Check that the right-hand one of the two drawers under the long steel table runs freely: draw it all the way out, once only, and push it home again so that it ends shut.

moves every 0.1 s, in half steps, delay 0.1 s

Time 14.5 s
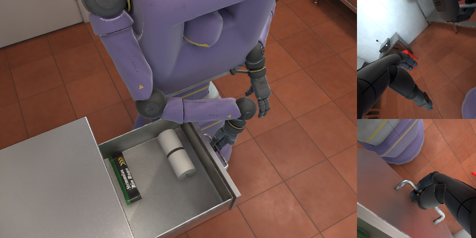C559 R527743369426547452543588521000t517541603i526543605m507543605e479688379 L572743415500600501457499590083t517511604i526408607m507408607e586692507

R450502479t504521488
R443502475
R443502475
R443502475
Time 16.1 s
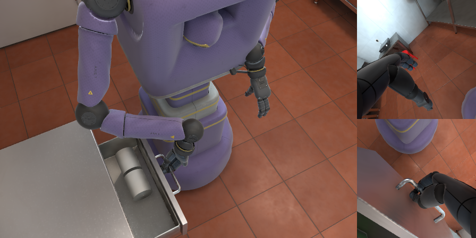C559 R484743348426548453544587521000t517543603i526544605m507544605e437683368 L572743415500600501457499590083t517511604i526408607m507408607e586692507

R404500460
R410500463
R415500467
R422500470
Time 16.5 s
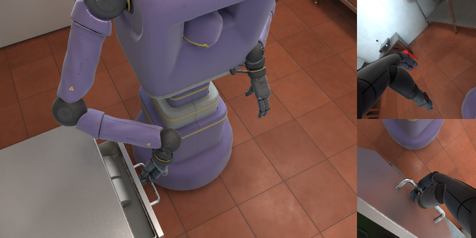C559 R468743341426548453544587521000t517543603i526544605m507544605e424677367 L572743415500600501457499590083t517511604i526408607m507408607e586692507

R428500473
R435500476
R441500479
R448500482
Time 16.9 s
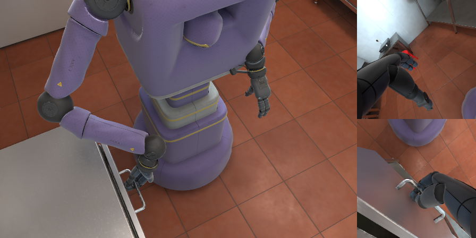C559 R458743336426548452544587521000t517543603i526544605m507544605e416673367 L572743415500600501457499590083t517511604i526408607m507408607e586692507

R453500484
R456500484
R457500486
R463500489
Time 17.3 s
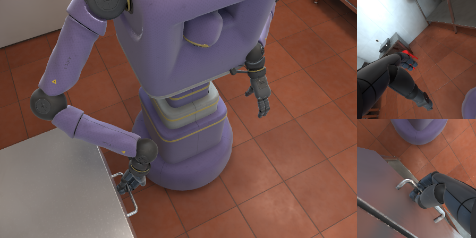C559 R452743333426548453544587521000t517543603i526544605m507544605e413670368 L572743415500600501457499590083t517511604i526408607m507408607e586692507

hold
hold
hold
R479500496t504520488m500493496
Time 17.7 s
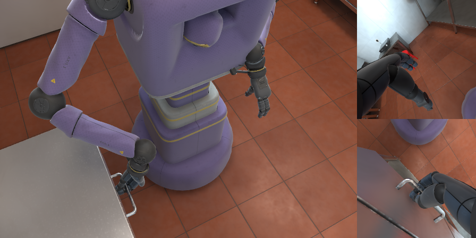C559 R452743333427549453544587521000t517543603i526544605m507544605e413670368 L572743415500600501457499590083t517511604i526408607m507408607e586692507

R492500502t502510494i500492495m500499499
R501500506t501490501i500507500m500509501
R510500508t501480503i500516502m500517502
R512498509t500477503i500517502
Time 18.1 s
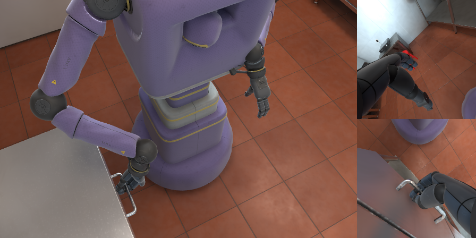C559 R452743333425547453543588520000t517541603i526546605m507546605e414671368 L571743415500600501457499590083t517511604i526408607m507408607e586692507

R511496507t499480502i500512501m500512501 L501498502
R510494506t499483501
R513492506t500486500
R521486511t500490500
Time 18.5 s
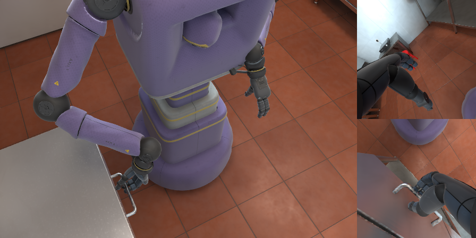C559 R455743335425547453542588520026t517520605i526562607m507562607e415672368 L572743415500600501457499590083t517511604i526408607m507408607e586692507

R534478517i500504500m500504500
R549470524t500494500i500510500m500510500
R560464530t500496500
R561462531
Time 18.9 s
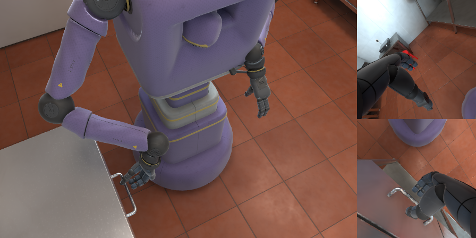C559 R462739338425547453542588520041t517510605i526567607m507567607e419674367 L572743415500600501457499590083t517511604i526408607m507408607e586692507

R559462528
R547470523
R534478517
R520486509
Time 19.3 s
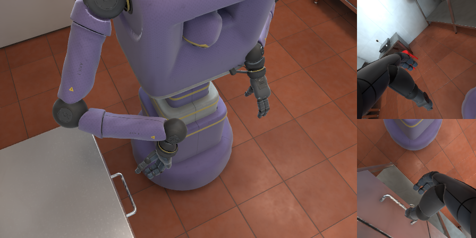C559 R474732344425547453542588520050t516508605i526573606m507573606e427678365 L572743415500600501457499590083t517511604i526408607m507408607e586692507

R509492507
hold
hold
hold
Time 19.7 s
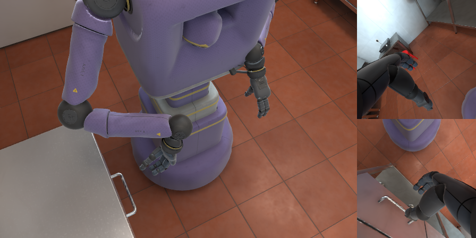C559 R477730345425547453542588520050t517507605i526573606m507573606e430678365 L572743415500600501457499590083t517511604i526408607m507408607e586692507

hold
hold
hold
R498498501
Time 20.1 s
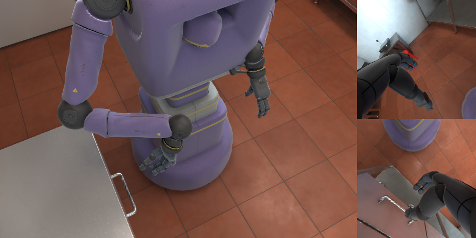C559 R477730345425547453542588520050t517507605i526573606m507573606e429678365 L572743415500600501457499590083t517511604i526408607m507408607e586692507

hold
hold
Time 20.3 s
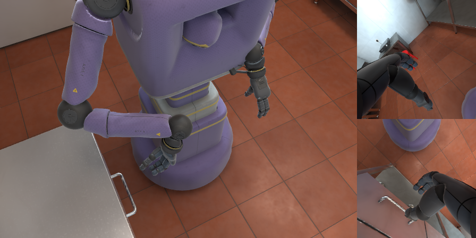C559 R477730345425547453542588520050t517507605i526573606m507573606e429678365 L572743415500600501457499590083t517511604i526408607m507408607e586692507

hold
hold
hold
hold
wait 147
done
